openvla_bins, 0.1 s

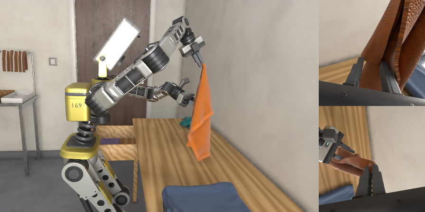R 199 -202 1153, 50 77 38, 81 -57 10, 4. L 214 3 1208, 81 46 -37, -49 19 -85, 32. Base. Camera 1363, 5 -97 -24

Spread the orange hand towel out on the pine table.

128 128 128 128 128 128 0 128 128 128 128 128 128 75 128 128 128
